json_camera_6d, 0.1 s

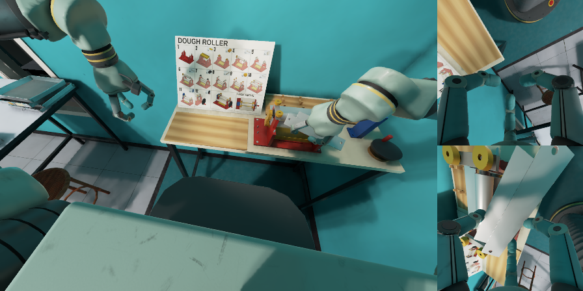R 298 -54 494, 8 15 99, -46 88 -10, 64, tips 0 -54 147, 25 20 145, -27 20 145. L -257 -107 456, 1 56 83, -13 82 -56, 35, tips 0 26 133, 22 -13 132, -22 -13 133. Base. Camera 513, 0 -57 -82
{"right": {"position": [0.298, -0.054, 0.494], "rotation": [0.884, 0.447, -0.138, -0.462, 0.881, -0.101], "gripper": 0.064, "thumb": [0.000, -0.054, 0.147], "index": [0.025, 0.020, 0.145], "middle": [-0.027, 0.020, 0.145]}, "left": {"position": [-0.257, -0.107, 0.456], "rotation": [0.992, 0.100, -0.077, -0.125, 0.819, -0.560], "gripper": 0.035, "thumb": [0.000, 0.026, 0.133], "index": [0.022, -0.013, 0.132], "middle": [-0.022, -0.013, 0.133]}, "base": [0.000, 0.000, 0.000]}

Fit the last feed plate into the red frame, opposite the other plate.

{"right": {"position": [0.270, -0.056, 0.516], "rotation": [0.981, 0.167, -0.098, -0.176, 0.980, -0.095], "gripper": 0.049, "thumb": [0.000, -0.037, 0.145], "index": [0.019, 0.010, 0.142], "middle": [-0.022, 0.013, 0.143]}, "left": {"position": [-0.257, -0.107, 0.456], "rotation": [0.992, 0.100, -0.076, -0.125, 0.820, -0.559], "gripper": 0.036, "thumb": [0.000, 0.026, 0.133], "index": [0.022, -0.013, 0.132], "middle": [-0.022, -0.013, 0.133]}, "base": [0.000, 0.000, 0.000]}
